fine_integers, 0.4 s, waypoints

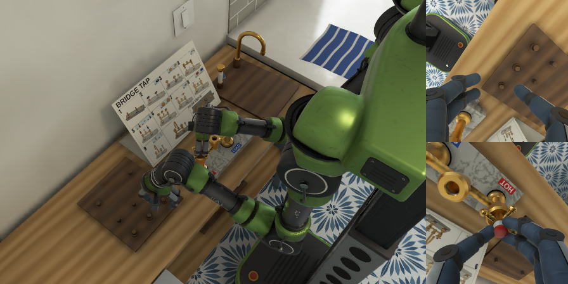R 476 113 171, 5 12 -99, -71 70 5, 7, tips 0 -10 144, 12 16 145, -12 12 145. L 440 342 173, 0 0 -100, 83 55 0, 46, tips 0 32 145, 12 -31 147, -12 -30 146. Base. Camera -10 644 1262, 35 -44 -83, -78 -62 0
47573,11275,17099,-11640,28141,1402,689,0,-1022,14400,1151,1560,14483,-1152,1194,14545,43995,34185,17289,14890,27655,4,4577,0,3235,14541,1151,-3075,14699,-1152,-3028,14638,0,0,0

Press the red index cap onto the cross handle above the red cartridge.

47427,11219,16667,-11681,28193,1335,0,0,1676,12802,1151,-643,13593,-1151,-950,13506,44097,34200,17274,14897,27663,5,4587,0,3242,14536,1151,-3083,14654,-1151,-3099,14610,1,0,-1
